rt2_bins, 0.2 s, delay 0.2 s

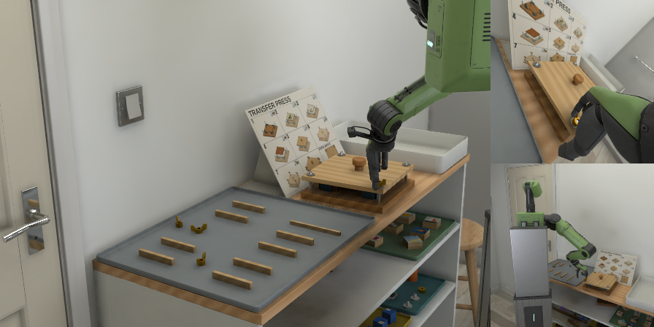R 132 -404 101, -1 3 -100, -18 -98 -3, 39, tips 15 8 125, 16 80 125, 6 44 74, -10 41 66. Base. Camera 631 1408 766, -8 -95 -31, -100 9 -2

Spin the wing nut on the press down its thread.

0 119 131 128 129 133 127 142 128 128 128 128 129 128 128 128 128 128 128 128 128 128 128
